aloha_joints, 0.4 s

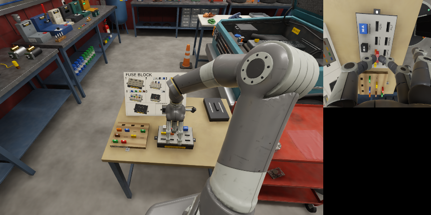R joints 44 27 48 116 -42 58 -162, 523 -32 122, -2 1 -100, -97 26 3, 2, tips 0 -13 175, 30 101 174, 0 12 178, -30 95 176. Torso joints 768. Camera 20 140 791, 70 -14 -70, -20 -98 0
[0.776, 0.479, 0.838, 2.024, -0.727, 1.007, -2.826, 0.01, 0.000, -0.013, 0.175, 0.030, 0.101, 0.174, 0.000, 0.012, 0.178, -0.030, 0.095, 0.176, 0.768]

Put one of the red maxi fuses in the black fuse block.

[0.824, 0.509, 0.804, 2.037, -0.743, 0.974, -2.873, 0.00, 0.000, 0.008, 0.164, 0.030, 0.098, 0.175, 0.000, -0.020, 0.159, -0.030, 0.094, 0.177, 0.768]
